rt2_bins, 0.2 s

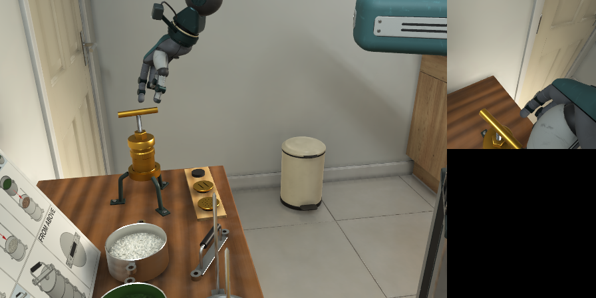R 561 120 1098, 4 48 -87, 84 -49 -23, 43, tips 15 8 125, 15 87 125, 7 45 68. Base. Camera 61 868 1371, 37 -83 -41, -92 -39 -3

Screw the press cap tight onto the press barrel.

0 122 123 132 91 130 186 113 128 128 128 128 127 128 127 127 132 128 128 128
